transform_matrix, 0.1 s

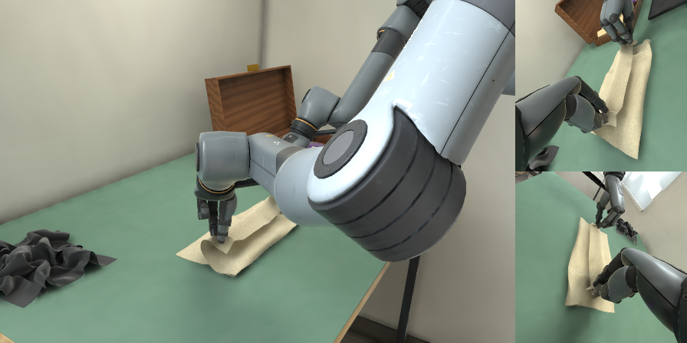R 466 -90 834, 0 2 -100, 37 93 2, 0, tips 16 39 123, 24 48 124, 6 48 124, -14 43 57. L 470 147 832, 3 -4 -100, -69 72 -5, 0, tips 17 -39 123, 24 -55 125, 6 -51 123, -14 -43 57. Base. Camera 42 745 1224, 48 -81 -34, -85 -52 4
right matrix: -0.928 0.373 0.004 0.466 0.373 0.928 0.022 -0.090 0.004 0.022 -1.000 0.834; gripper: 0.000; thumb: 0.016 0.039 0.123; index: 0.024 0.048 0.124; middle: 0.006 0.048 0.124; ring: -0.014 0.043 0.057
left matrix: -0.722 -0.691 0.030 0.470 -0.692 0.721 -0.037 0.147 0.004 -0.048 -0.999 0.832; gripper: 0.000; thumb: 0.017 -0.039 0.123; index: 0.024 -0.055 0.125; middle: 0.006 -0.051 0.123; ring: -0.014 -0.043 0.057
base: 0.000 0.000 0.000

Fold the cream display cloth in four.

right matrix: -0.927 0.375 0.008 0.472 0.375 0.927 0.020 -0.092 0.000 0.021 -1.000 0.828; thumb: 0.021 0.068 0.110; index: 0.023 0.034 0.118; middle: 0.006 0.034 0.116; ring: -0.013 0.043 0.057
left matrix: -0.721 -0.692 0.033 0.477 -0.693 0.720 -0.035 0.147 0.001 -0.048 -0.999 0.825; thumb: 0.020 -0.065 0.111; index: 0.023 -0.037 0.118; middle: 0.006 -0.040 0.117; ring: -0.013 -0.043 0.057
